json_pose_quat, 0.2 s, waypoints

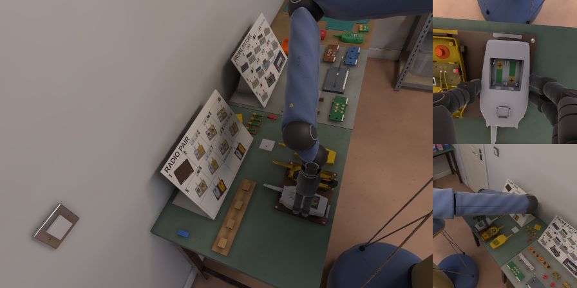R 474 -113 48, 0 1 -100, 18 98 1, 75, tips 0 -49 176, 15 46 178, -15 50 178. Base. Camera 541 371 979, 26 -57 -78, -96 -24 -15
{"arm": {"position": [0.474, -0.113, 0.048], "rotation": [0.002, -0.091, -0.996, -0.005], "gripper": 0.075, "thumb": [0.000, -0.049, 0.176], "index": [0.015, 0.046, 0.178], "middle": [-0.015, 0.050, 0.178]}, "base": [0.000, 0.000, 0.000]}

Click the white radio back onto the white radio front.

{"arm": {"rotation": [-0.002, -0.092, -0.996, -0.002], "gripper": 0.061, "thumb": [0.000, -0.034, 0.174], "index": [0.015, 0.035, 0.177], "middle": [-0.015, 0.038, 0.177]}, "base": [0.000, 0.000, 0.001]}
